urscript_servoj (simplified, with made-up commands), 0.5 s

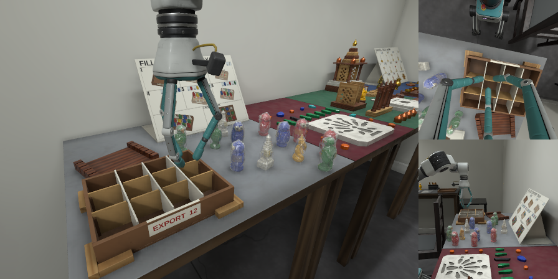R joints 132 18 -102 109 118 -80 17, 530 48 123, 0 0 -100, 38 93 0, 27, tips 0 -20 199, 17 10 200, -17 10 200. Torso joints 208. Base. Camera 211 219 320, 74 -53 -41, -58 -81 -1
servoj([2.3052, 0.3193, -1.7790, 1.9003, 2.0570, -1.3940, 0.2978])
rq_move(216)
set_thumb([0.000, -0.020, 0.199])
set_index([0.017, 0.010, 0.200])
set_middle([-0.017, 0.010, 0.200])
set_torso([0.208])
set_base([0.000, 0.000, 0.0000])

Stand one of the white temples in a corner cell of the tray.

servoj([2.3575, 0.3812, -1.7880, 1.7904, 2.1149, -1.4806, 0.3741])
rq_move(193)
set_thumb([0.000, -0.028, 0.199])
set_index([0.023, 0.014, 0.200])
set_middle([-0.024, 0.014, 0.200])
